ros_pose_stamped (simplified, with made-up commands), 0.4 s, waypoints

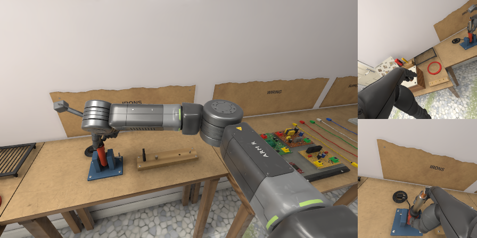R 643 -43 158, 20 31 -93, 84 -55 -1, 32, tips 14 23 124, 24 70 125, 6 70 125, -10 43 56, -22 42 51. L 357 430 392, 0 0 -100, -100 0 0, 96, tips 15 12 123, 21 -106 124, 4 -106 125, -13 -107 122, -28 -104 102. Base. Head -31 28. Camera 121 -45 559, 71 -45 -54, -51 -86 5
right_pose: {position: {x: 0.6433, y: -0.0434, z: 0.1576}, orientation: {x: -0.865, y: -0.466, z: -0.163, w: 0.091}}
right_gripper: {position: 0.0322}
right_thumb: {thumb_x: 0.0142, thumb_y: 0.0229, thumb_z: 0.1243}
right_index: {index_x: 0.0237, index_y: 0.0698, index_z: 0.1255}
right_middle: {middle_x: 0.0058, middle_y: 0.0705, middle_z: 0.1252}
right_ring: {ring_x: -0.0100, ring_y: 0.0430, ring_z: 0.0557}
right_little: {little_x: -0.0219, little_y: 0.0415, little_z: 0.0505}
left_pose: {position: {x: 0.3565, y: 0.4302, z: 0.3920}, orientation: {x: 0.707, y: -0.707, z: 0.001, w: 0.001}}
left_gripper: {position: 0.0960}
left_thumb: {thumb_x: 0.0150, thumb_y: 0.0120, thumb_z: 0.1231}
left_index: {index_x: 0.0211, index_y: -0.1056, index_z: 0.1242}
left_middle: {middle_x: 0.0040, middle_y: -0.1062, middle_z: 0.1253}
left_ring: {ring_x: -0.0126, ring_y: -0.1069, ring_z: 0.1215}
left_little: {little_x: -0.0282, little_y: -0.1044, little_z: 0.1022}
base: {forward: 0.0000, left: 0.0000, turn_left: 0.000}
head: {pan: -0.538, tilt: 0.490}

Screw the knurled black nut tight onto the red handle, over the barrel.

right_pose: {position: {x: 0.6444, y: -0.0433, z: 0.1579}, orientation: {x: -0.641, y: -0.743, z: -0.125, w: 0.145}}
right_gripper: {position: 0.0341}
right_thumb: {thumb_x: 0.0145, thumb_y: 0.0221, thumb_z: 0.1243}
right_index: {index_x: 0.0237, index_y: 0.0713, index_z: 0.1255}
right_middle: {middle_x: 0.0058, middle_y: 0.0715, middle_z: 0.1252}
right_ring: {ring_x: -0.0100, ring_y: 0.0407, ring_z: 0.0634}
right_little: {little_x: -0.0211, little_y: 0.0397, little_z: 0.0558}
left_pose: {position: {x: 0.3567, y: 0.4306, z: 0.3918}, orientation: {x: 0.707, y: -0.707, z: 0.001, w: 0.001}}
base: {forward: 0.0000, left: 0.0001, turn_left: 0.000}
